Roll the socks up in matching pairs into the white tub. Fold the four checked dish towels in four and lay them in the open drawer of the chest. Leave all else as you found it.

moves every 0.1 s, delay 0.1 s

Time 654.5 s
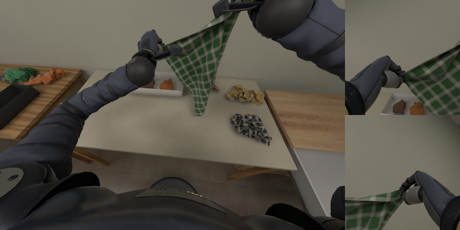C555 R549525369504560580503420560000t512548620i517561625m504559625r487553621l473555609e617541284 L491556370530561573529567432000t513457624i521450626m504451626r487453622l472451610e412583310 E508555

R506501503499502500500 L492475509502502511500
R505501503498502500500 L493475509502502510500
R503501503 L494475508502502510500
R503500503499501500500 L495477508502501510500e497478505
R503501502499501500500 L497478507502501509500
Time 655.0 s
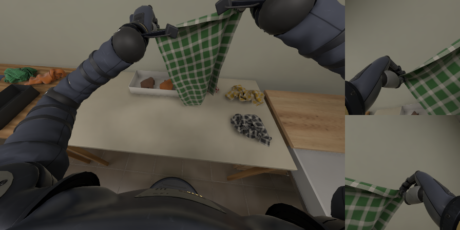C555 R552526371506562578505422562000t512548620i517561625m504559625r487553621l473555609e618540284 L486543375520564574512574434000t513457624i521450626m504451626r487453622l472451610e410571313 E508555

R503501502499501500500 L497479507501501508500
R503500502499501500500 L498480507501501507500
R503500502499501500500 L498480506501501507500
R502500502 L498481506502501507500
R502501502499501500500 L499482505502501507500
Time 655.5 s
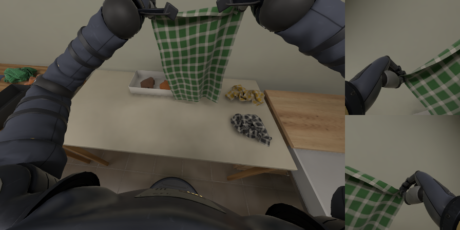C555 R553526372507564577506423564000t512548620i517561625m504559625r487553621l473555609e617540284 L484530379511564576498576435000t513457624i522450626m504451626r487453622l472451610e410560316 E508555

L499489503
hold
L499500500
L499500500500500500500
hold
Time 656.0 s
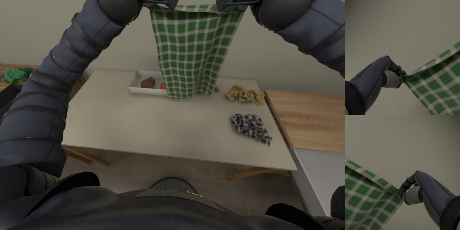C555 R554526373508565576506424564000t512548620i517561625m504559625r487553621l473555609e617540285 L484526380509564576494577436000t513457624i522450626m504451626r487453622l472451610e411558316 E508555

R501499501 L499500501
R502499502 L500501502 B498500500
R502500504 L500501504 B495500500
R502500506 L500500506 B493500500
R502499507e499498501 L500499507 B492500500
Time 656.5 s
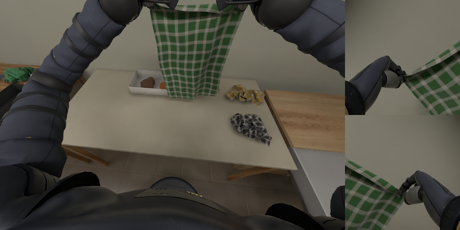C555 R554526374508565576506424564000t512548620i517561625m504559625r487553621l473555609e617540284 L484526381509564576493577436000t513457624i522450626m504451626r487453622l472451610e411558316 E508555

R503499509e499498501 L500500509 B490500500
R503499512e497500503 L501501512 B488500500
R503500513e496501504 L501501513 B487500500
R503500513e496501504 L501500514 B486500500
R503500514e496501504 L501500515 B485500500
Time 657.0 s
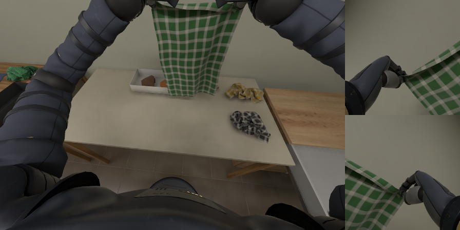C555 R555526381508565576506424564000t512548620i517561625m504559625r487553621l473555609e614540286 L485526388509564576493577436000t513457624i522450626m504451626r487453622l472451610e413558317 E508555

R503500515e496501504 L501501515 B484500500
R504500516e495501505 L501501515 B484500500
R503500516e494499505 L501501516 B484500500
R503500515 L502501516 B485500500
R504500515 L501501515 B485500500
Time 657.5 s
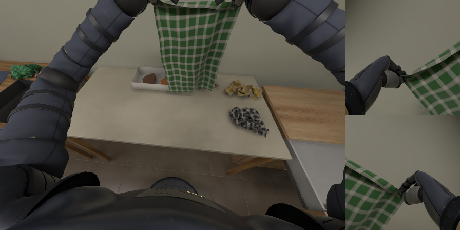C555 R556526389508565576506424564000t512548620i517561625m504559625r487553621l473555609e611540289 L486526396509564576493577436000t513457624i522450626m504451626r487453622l472451610e417558318 E508555

R504499514 L501500514e502496501 B486500500
R503499512 L501500512 B487500500
R502499510 L500500510 B489500500
R502500509 L500501510 B491500500
R503501508 L501501509 B493500500
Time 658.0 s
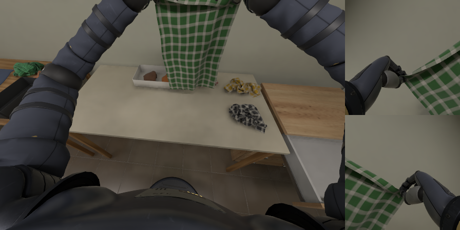C555 R556526395508565576506424564000t512548620i517561625m504559625r487553621l473555609e609540292 L487526402509564576494577436000t513457624i522450626m504451626r487453622l472451610e419556320 E508555

R503501507 L500502507 B495500500
B497500500
L499501501
R501500500
L499501501
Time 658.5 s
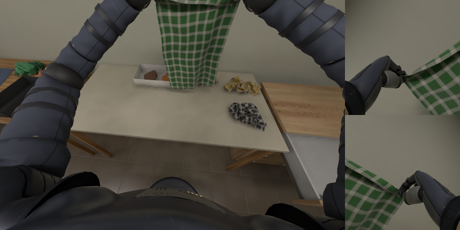C555 R557526398508564576506424564000t512548620i517561625m504559625r487553621l473555609e608540292 L488526405509564576494577436000t513457624i522450626m504451626r487453622l472451610e420556320 E508555

hold
hold
hold
R500507504 L501507504
R501514510 L502514510
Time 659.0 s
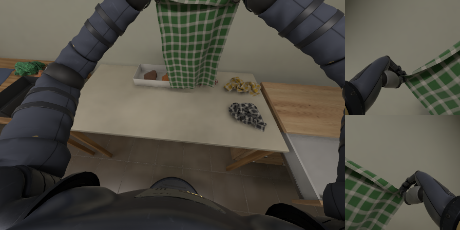C555 R557526398508564576506423564000t512548620i517561625m504559625r487553621l473555609e608541293 L488526405509564576494577436000t513457624i522450626m504451626r487453622l472451610e420557320 E508555

R501518512 L502519512
R501518511 L502519510
R501518507 L501518507
R500517504 L501517504500500501500
R500518502 L501518502
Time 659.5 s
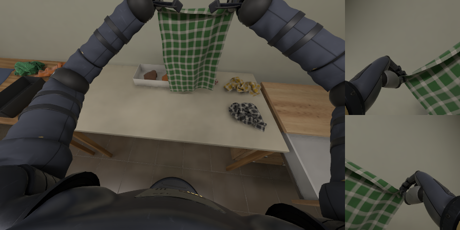C555 R557535403508565576506424564000t512548620i517561625m504559625r487553621l473555609e607545294 L489535410509564576494577436000t513457624i522450626m504451626r487453622l472451610e421561320 E508555

R500519501500501500500e501509500 L500520501
R500520499e503508498 L500520498499500500500
R500521495499500500500e504508498 L499521495
R499522491498500500500e506509495 L499522492498500500500
R499520489498500501500 L499520489498500501500e492510495
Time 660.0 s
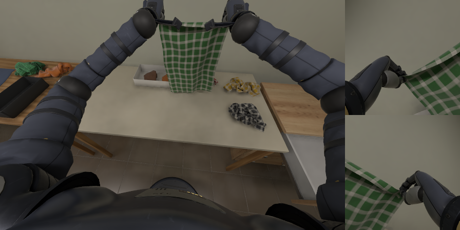C555 R557547402508565575507424565000t512548620i517561625m504559625r487553621l473555609e608551293 L489547409508565575493576435000t513457624i522450626m504451626r487453622l472451610e419568318 E508555

R499521488 L498521488498500501500e491509494
R499522487498500500500 L498522487e491509494
R498522487 L499522486498500500500
R498522486499500500500 L498522486
R499522484499500500500 L498523484
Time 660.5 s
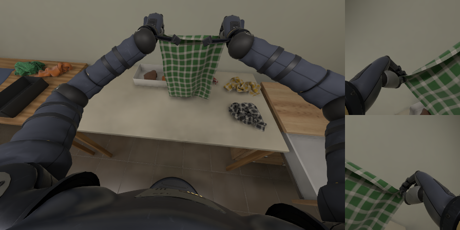C555 R556558396508567574507426567000t512548620i517561625m504559625r487553621l473555609e611555291 L488557403508567574493574433000t513457624i522450626m504451626r487453622l472451610e415572315 E508555

R498522482498500500500 L498522482499500501500
R498522480 L498522480498500501500
R497523479498500501500 L498523479498500500500
R498524478 L497524478498500500500
R498524477498500500500e508508490 L497524477e489509489
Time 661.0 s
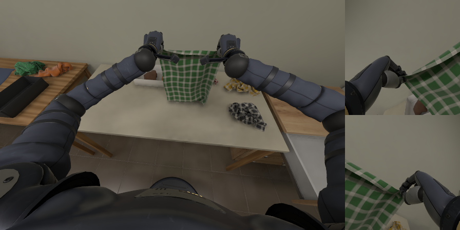C555 R555571385507569572508428569000t512548620i517561625m504559625r487553621l473555609e616564285 L487571392508569572493572431000t513457624i522450626m504451626r487453622l472451610e409582309 E508555

R497524475e508507490 L498524475498500500500
R497523474498500500500 L497523474
R497525473 L497524473498500501500
R497525472498500500500 L497524472498500501500
R497525472498500500500 L497525472498500501500
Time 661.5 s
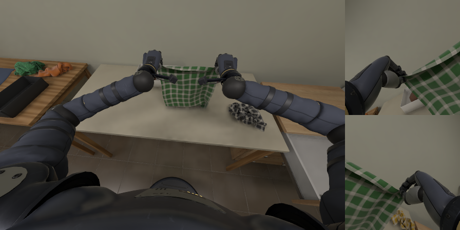C555 R554583372507571570508430571000t512548620i517561625m504559625r487553621l473555609e619568280 L486583380508571570493570429000t513457624i522450626m504451626r487453622l472451610e405586304 E508555

R497525472498500500500 L496525472498500500500e491509486
R496526471498500500500 L497526471498500500500e491509486
R497526472498500500500 L497526472498500501500e492510486
R497526473498500500500 L497526473498500501500e493511485
R497526473498500500500 L497526473498500500500e494511485
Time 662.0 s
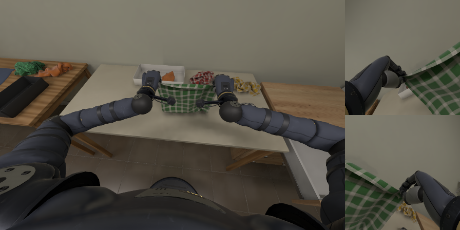C555 R552599355507574567507432573000t512548620i517561625m504559625r487553621l473555609e622577273 L484599363507574567492568427000t513457624i522450626m504451626r487453622l472451610e399594294 E508555

R497526474498500501500 L497527473497500500500e494510485
R497526474497500501500 L497526474
R497526474497500500500e501510491 L498525475498500501500
R497526474e500510492 L497526475497500501500
R497525475498500500500 L497525475
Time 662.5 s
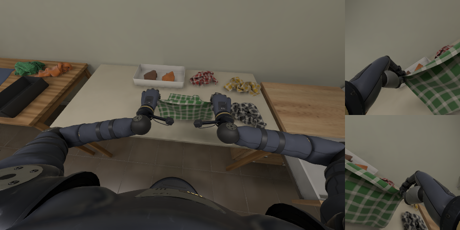C555 R551613341507576564508435576000t512548620i517561625m504559625r487553621l473555609e623583267 L482613348507576564492565424000t513457624i522450626m504451626r487453622l472451610e396599286 E508555

R498525476497500500500 L497525475498500500500
R497524476 L497524475497500501500
R497524476498501500500 L497524476
R498523476498501500500 L498523477498500500500e497506488
R498522477498500501500 L498522477498500500500e498505489
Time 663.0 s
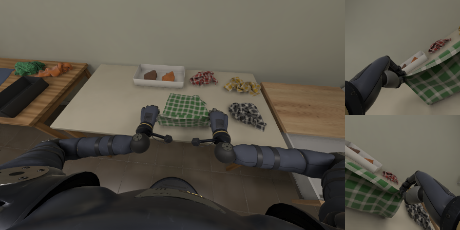C555 R549625329507578562508438578000t512548620i517561625m504559625r487553621l473555609e622589263 L481625336506579562491562422000t513457624i522450626m504451626r487453622l472451610e394603278 E508555

R498521478498500501500 L497521478498500501500e498505488
R497520479498500500500 L497520478498500501500e498506487
R497520479498500500500 L498519479498500500500e499506488
R498519479498500500500 L498519479498500500500e499505488
R498518480497500500500 L498518480497500500500e499504489
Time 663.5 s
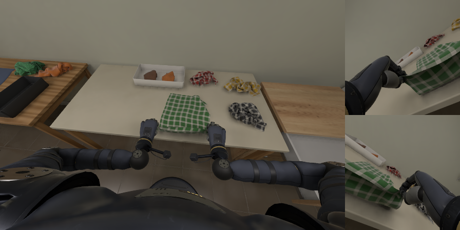C555 R548636317506581559509441580000t512548620i517561625m504559625r487553621l473555609e621595257 L480636324506581559491559420000t513457624i522450626m504451626r487453622l472451610e393606272 E508555

R498517481497500500500 L498517480e499504490
R498516481498500500500 L498516481498500501500
R498515482498500500500e498506495 L498515482498500501500
R498515482498500500500e497505496 L498515483498500500500
R498514483498500500500 L498514483497500500500
